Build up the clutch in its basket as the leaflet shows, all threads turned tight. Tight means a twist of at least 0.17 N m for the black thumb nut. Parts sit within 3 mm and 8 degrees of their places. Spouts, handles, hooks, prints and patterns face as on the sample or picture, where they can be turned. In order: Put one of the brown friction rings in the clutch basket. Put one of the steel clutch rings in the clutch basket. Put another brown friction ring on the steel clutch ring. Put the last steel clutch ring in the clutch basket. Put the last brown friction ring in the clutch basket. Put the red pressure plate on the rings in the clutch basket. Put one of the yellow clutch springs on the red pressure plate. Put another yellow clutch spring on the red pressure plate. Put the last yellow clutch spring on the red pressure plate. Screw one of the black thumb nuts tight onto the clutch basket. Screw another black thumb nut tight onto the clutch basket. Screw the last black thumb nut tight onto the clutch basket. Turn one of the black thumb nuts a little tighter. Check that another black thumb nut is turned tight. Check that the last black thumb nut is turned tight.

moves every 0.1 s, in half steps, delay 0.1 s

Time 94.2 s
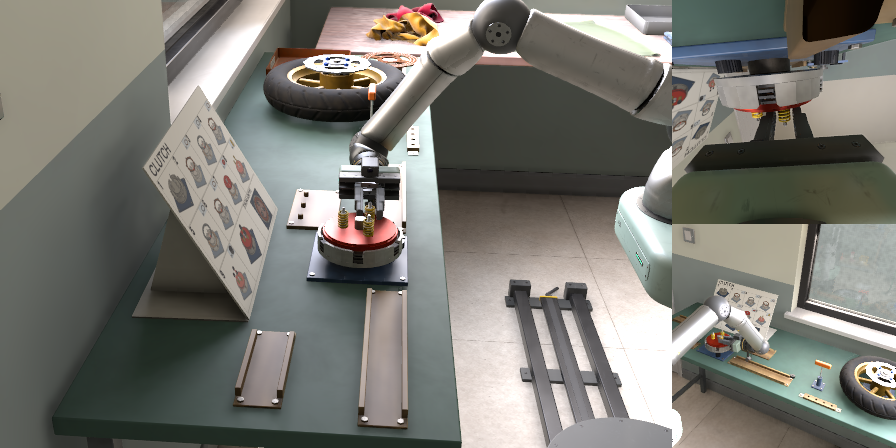C527 R515657574498514401600500498023e571582606

R499496526499500496500
R501492534500502484500
R499490534502504467500
R494488529503504443500e503504520
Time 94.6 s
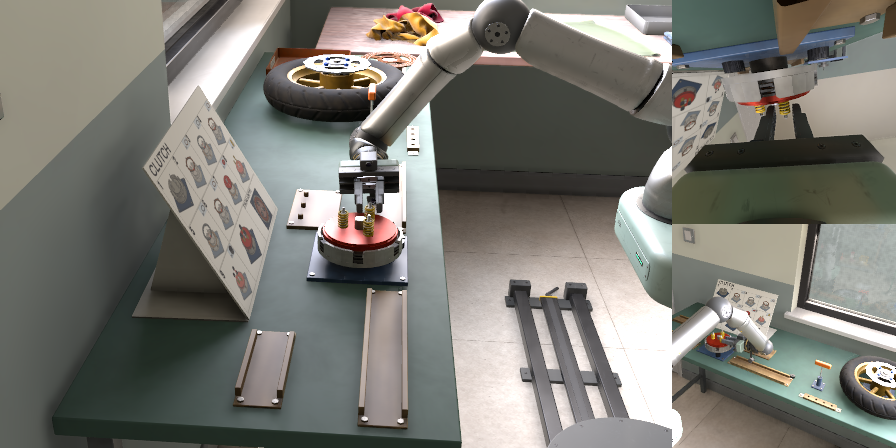C527 R515656580498514401600491497023e571582608

R491490523502506421500
R488492520505508413500e502508518
R486494518506510410500e500512518
R484498516506510410500e498518516
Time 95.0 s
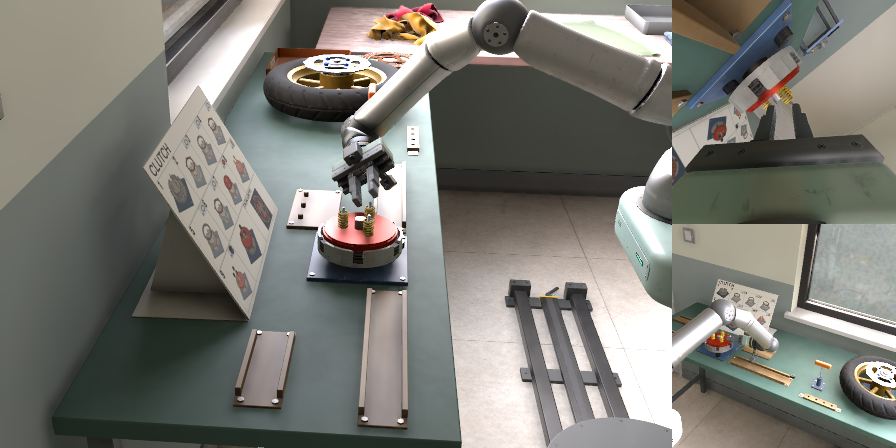C527 R513654585502517401577437491023e572583612

R481500513506510412540e496522517
R482504515507510418540
R484508514506510427540e495526509
R487510508505508447540e498522516
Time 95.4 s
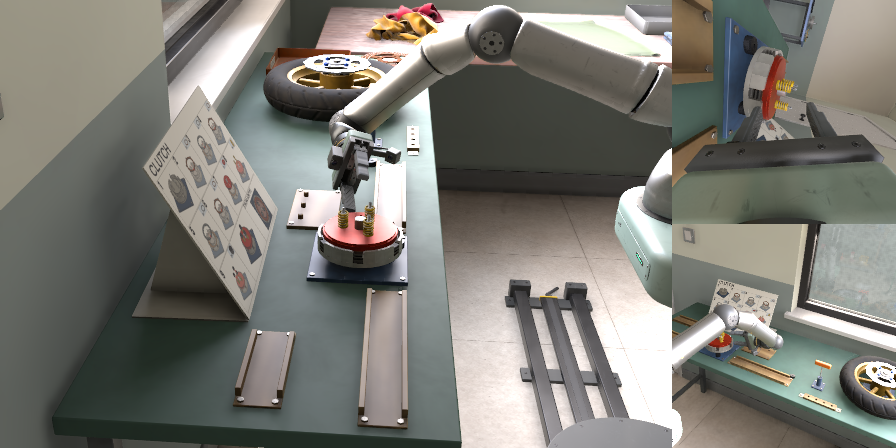C527 R510655589506518402522404484063e571588615

R491508507504504469540e500516514
R495506505502502486514
hold
hold
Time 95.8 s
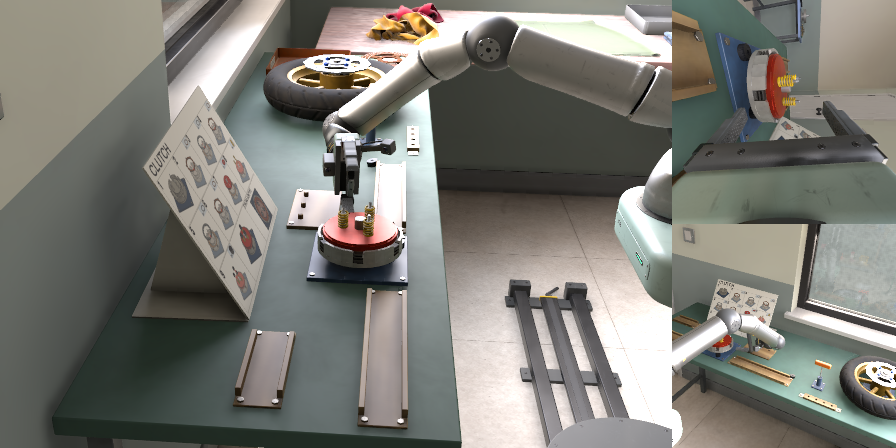C527 R508656590508519402501402481110e570592618

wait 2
R501502494
R502506488
R502508482
R502508482
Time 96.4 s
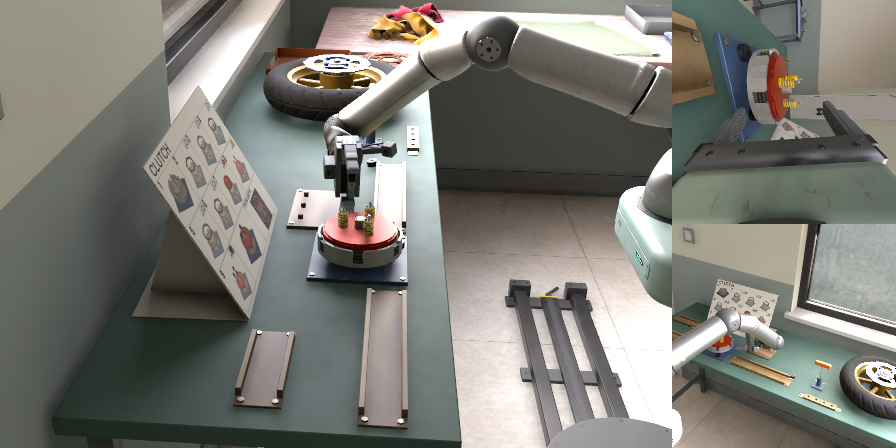C527 R508657588507519402501402481110e570592617

R502508482
R503506479
R503504477
R501502478
